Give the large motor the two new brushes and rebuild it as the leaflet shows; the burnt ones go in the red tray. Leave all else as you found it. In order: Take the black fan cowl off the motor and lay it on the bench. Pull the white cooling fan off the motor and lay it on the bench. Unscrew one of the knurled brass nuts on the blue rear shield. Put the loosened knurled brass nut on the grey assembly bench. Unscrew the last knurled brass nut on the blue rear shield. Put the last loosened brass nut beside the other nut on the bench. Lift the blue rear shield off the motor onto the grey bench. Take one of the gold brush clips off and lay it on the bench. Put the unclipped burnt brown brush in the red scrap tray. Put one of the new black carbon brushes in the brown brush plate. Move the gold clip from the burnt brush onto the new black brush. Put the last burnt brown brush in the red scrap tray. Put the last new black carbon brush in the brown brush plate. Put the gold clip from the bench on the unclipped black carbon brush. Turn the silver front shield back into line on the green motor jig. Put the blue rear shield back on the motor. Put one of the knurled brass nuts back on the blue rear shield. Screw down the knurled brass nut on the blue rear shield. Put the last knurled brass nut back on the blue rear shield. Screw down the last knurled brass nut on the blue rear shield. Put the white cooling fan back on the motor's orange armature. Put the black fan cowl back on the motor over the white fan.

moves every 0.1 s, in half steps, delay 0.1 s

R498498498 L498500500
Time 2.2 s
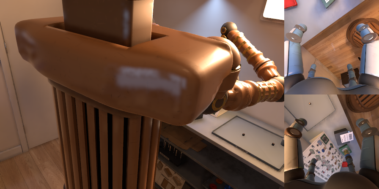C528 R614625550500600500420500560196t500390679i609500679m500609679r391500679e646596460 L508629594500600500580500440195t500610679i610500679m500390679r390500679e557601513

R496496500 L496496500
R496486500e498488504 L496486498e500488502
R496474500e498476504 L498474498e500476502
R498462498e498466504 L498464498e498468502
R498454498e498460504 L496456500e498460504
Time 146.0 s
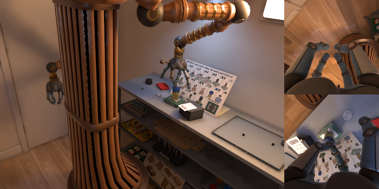C528 R563659610500600500574500568000t500493679i616500677m499508679r384500677e617532540 L340724635500600500563500578030t500525679i524500679m500475679r475500679e426620680

R500500498500596500500e504542476
R500502496500584500500
R498512496500546500500
R500518496502502498500e497508508
R498512498502452498500e496480524
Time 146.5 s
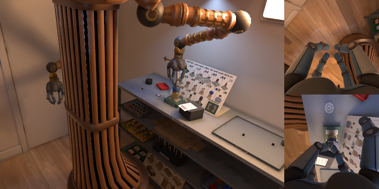C528 R563660610499600500600500498000t500493679i616500677m499508679r384500677e618543535 L340724635500600500563500578030t500525679i524500679m500475679r475500679e426620680

R498510498500416500500e496470528
R500510498500402502500e493466532
R500510498500400502500e493466530
R498510496500400500500e491466533
R498510496500400500500e491468531
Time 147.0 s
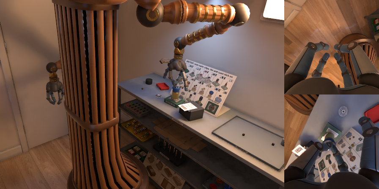C528 R563660610500600500578500563000t500493679i616500677m499508679r384500677e617533541 L340724635500600500563500578030t500525679i524500679m500475679r475500679e426620680

R500510496500400500500e489472531
R500510496500400500500e487468535
R500504496500420500500
R500494496500458500500
R500488496500506500500
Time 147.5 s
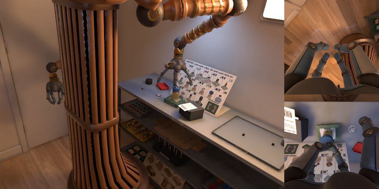C528 R563660610500600500501500600000t500493679i616500677m499508679r384500677e614523549 L340724635500600500563500578030t500525679i524500679m500475679r475500679e426620680

R500490496500556500500e505512486
R498496496500588500500e508528483
R498498498500596500500
R500500496500596500500e510540473
R500500498500598500500e508538477
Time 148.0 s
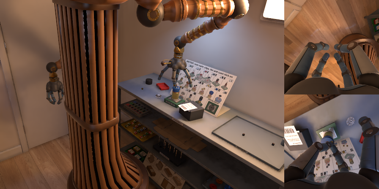C528 R563658610500600500550500587000t500493679i616500677m499508679r384500677e616527544 L340724635500600500563500578030t500525679i524500679m500475679r475500679e426620680

R500500498500598500500e508536475
R498500498502596500500
R498500496502596500500e504538476
R500506496500570500500
R500516496500530500500
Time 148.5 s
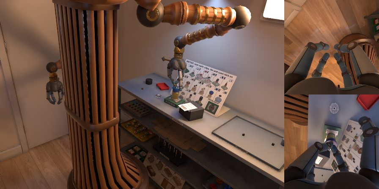C528 R563659610500600500599500511000t500493679i616500677m499508679r384500677e618537537 L340724635500600500563500578030t500525679i524500679m500475679r475500679e426620680

R500516498500480498500
R498510498500434500500e496482522
R498510498500408500500e495464530
R500510496500400500500e493462532
R500510496500400500500e494466528
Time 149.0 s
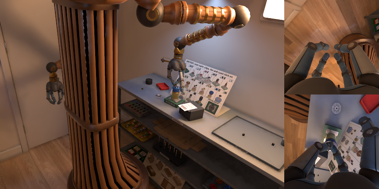C528 R563660610500600500593500538000t500493679i616500677m499508679r384500677e617535540 L340724635500600500563500578030t500525679i524500679m500475679r475500679e426620680

R500510496500402500500e491468529
R500510496500402500500e489466533
R500510496500400500500e487468535
R500508496500402502500e487470531
R500500496498434502500e492478517
